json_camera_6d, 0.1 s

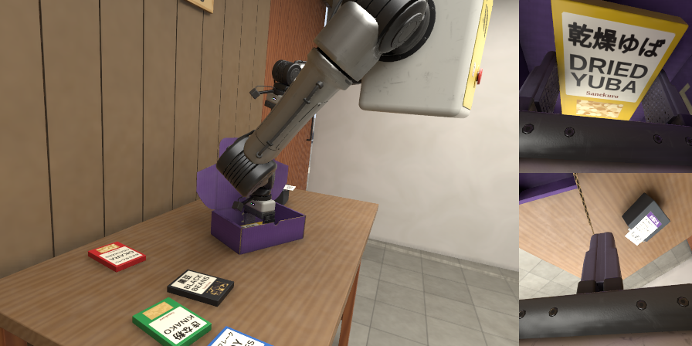R 53 -168 1132, -20 91 37, -57 -42 71, 0. L -5 179 1063, -8 97 21, -60 -21 77, 84. Base. Camera 424, 8 -98 -21
{"right": {"position": [0.053, -0.168, 1.132], "rotation": [-0.796, 0.065, -0.602, -0.570, -0.415, 0.709], "gripper": 0.000}, "left": {"position": [-0.005, 0.179, 1.063], "rotation": [-0.799, 0.065, -0.598, -0.597, -0.213, 0.774], "gripper": 0.084}, "base": [0.000, 0.000, 0.000]}

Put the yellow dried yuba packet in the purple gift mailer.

{"right": {"position": [0.054, -0.168, 1.132], "rotation": [-0.796, 0.065, -0.602, -0.570, -0.415, 0.709], "gripper": 0.000}, "left": {"position": [-0.005, 0.190, 1.065], "rotation": [-0.799, 0.064, -0.598, -0.597, -0.213, 0.774], "gripper": 0.094}, "base": [0.000, 0.000, 0.000]}
